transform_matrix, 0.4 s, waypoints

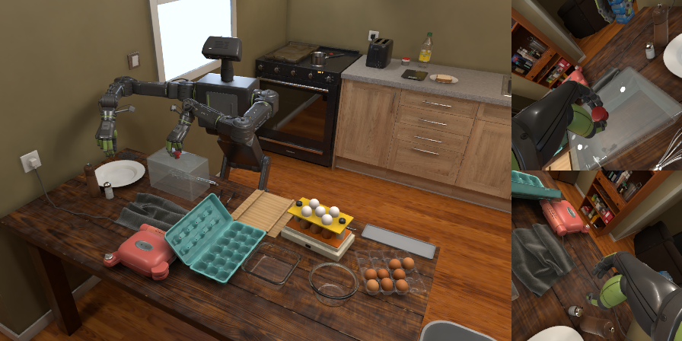R 508 -361 1043, 1 0 -100, 95 30 1, 36, tips 15 21 124, 24 72 125, 6 72 125, -10 41 66, -21 39 60. L 367 -124 1009, 0 1 -100, -95 30 0, 26, tips 15 -25 124, 24 -65 125, 6 -66 125, -10 -42 56, -22 -42 51. Base. Camera 1808 750 1910, -81 -27 -52, -32 95 1
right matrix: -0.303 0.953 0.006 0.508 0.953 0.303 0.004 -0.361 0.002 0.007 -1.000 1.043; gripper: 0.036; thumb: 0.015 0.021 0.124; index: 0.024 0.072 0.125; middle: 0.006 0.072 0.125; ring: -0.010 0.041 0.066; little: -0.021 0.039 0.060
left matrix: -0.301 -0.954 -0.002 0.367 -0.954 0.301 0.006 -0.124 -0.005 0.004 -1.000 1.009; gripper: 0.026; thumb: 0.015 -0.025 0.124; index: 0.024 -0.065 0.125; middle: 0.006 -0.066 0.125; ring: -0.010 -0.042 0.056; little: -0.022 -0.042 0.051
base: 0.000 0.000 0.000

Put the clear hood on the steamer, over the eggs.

right matrix: -0.303 0.953 0.007 0.508 0.953 0.303 0.004 -0.361 0.002 0.008 -1.000 1.043; middle: 0.007 0.072 0.125
left matrix: -0.302 -0.953 -0.002 0.368 -0.953 0.301 0.007 -0.121 -0.006 0.004 -1.000 1.093; gripper: 0.011; thumb: 0.016 -0.044 0.119; index: 0.022 -0.056 0.122; middle: 0.006 -0.057 0.122; ring: -0.010 -0.043 0.056; little: -0.021 -0.041 0.052
